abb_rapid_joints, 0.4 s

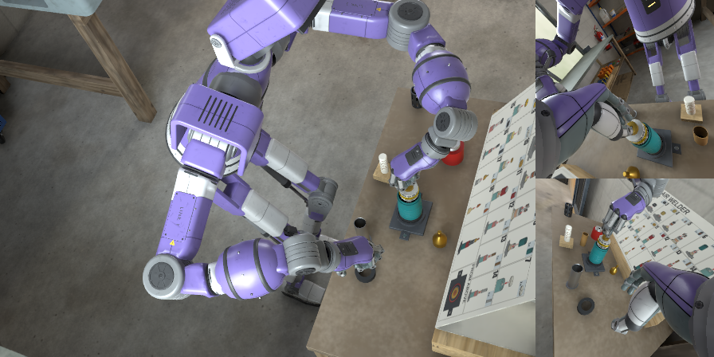R joints 4 69 19 127 83 -62 -19, 382 -293 183, 1 0 -100, 71 71 1, 58, tips 15 10 124, 24 84 126, 6 83 125, -10 40 66. L joints 105 13 -89 74 119 -84 -88, 434 -52 179, -2 -1 -100, 83 56 -3, 8, tips 15 -36 125, 24 -59 126, 6 -58 125, -10 -41 66. Torso joints 431. Base. Camera 709 -817 1527, -38 42 -82, 91 35 -23
T_ROB_R: MoveAbsJ [4.0,68.5,18.7,126.7,82.5,-62.5,-19.2], vmax, fine, tool0;
T_ROB_R: g_MoveTo 58.5;
T_ROB_R: Set_thumb [14.9,9.9,124.3];
T_ROB_R: Set_index [23.6,83.7,125.7];
T_ROB_R: Set_middle [6.4,83.1,124.9];
T_ROB_R: Set_ring [-10.0,40.4,66.0];
T_ROB_L: MoveAbsJ [105.1,12.9,-89.0,73.7,118.9,-83.5,-88.4], vmax, fine, tool0;
T_ROB_L: g_MoveTo 7.5;
T_ROB_L: Set_thumb [14.8,-36.0,124.9];
T_ROB_L: Set_index [24.3,-58.5,125.8];
T_ROB_L: Set_middle [6.2,-58.5,125.4];
T_ROB_L: Set_ring [-9.8,-40.7,65.9];
Set_torso [431.3];
Set_base [0.0,0.0,0.0];

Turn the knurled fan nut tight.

T_ROB_R: MoveAbsJ [4.0,68.5,18.6,126.7,82.5,-62.4,-19.2], vmax, fine, tool0;
T_ROB_R: Set_thumb [15.0,10.0,124.3];
T_ROB_R: Set_index [23.6,83.9,125.7];
T_ROB_R: Set_middle [6.3,83.2,124.9];
T_ROB_R: Set_ring [-10.0,40.3,65.3];
T_ROB_L: MoveAbsJ [106.8,28.5,-93.4,99.2,103.1,-50.9,-37.5], vmax, fine, tool0;
T_ROB_L: g_MoveTo 6.8;
T_ROB_L: Set_thumb [15.0,-36.5,124.3];
T_ROB_L: Set_index [24.2,-58.2,125.7];
T_ROB_L: Set_middle [6.2,-57.1,125.2];
T_ROB_L: Set_ring [-9.8,-40.7,66.0];
Set_base [-0.1,0.1,0.0];
